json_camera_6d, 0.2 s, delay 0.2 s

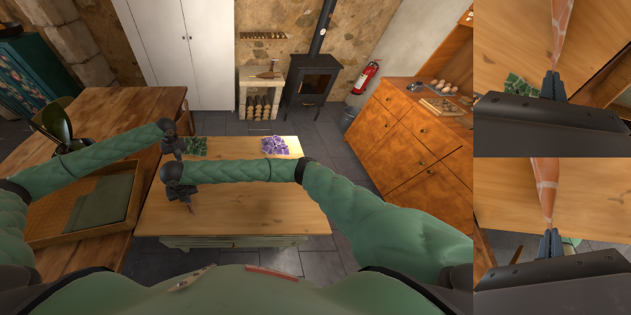R -214 186 707, 0 64 77, 93 -28 23, 2. L -304 5 856, 0 64 77, -93 28 -23, 2. Base. Head 0 50. Camera 1610, 0 -64 -77
{"right": {"position": [-0.214, 0.186, 0.707], "rotation": [-0.361, -0.720, 0.592, 0.932, -0.278, 0.231], "gripper": 0.002}, "left": {"position": [-0.304, 0.005, 0.856], "rotation": [0.360, 0.719, -0.595, -0.933, 0.275, -0.232], "gripper": 0.002}, "base": [0.000, 0.000, 0.000], "head": [-0.002, 0.872]}

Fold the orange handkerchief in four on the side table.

{"right": {"position": [-0.264, 0.198, 0.697], "rotation": [-0.105, -0.765, 0.635, 0.995, -0.078, 0.069], "gripper": 0.000}, "left": {"position": [-0.289, 0.001, 0.859], "rotation": [0.102, 0.764, -0.637, -0.995, 0.077, -0.068], "gripper": 0.000}, "base": [0.000, 0.000, 0.000], "head": [-0.002, 0.872]}
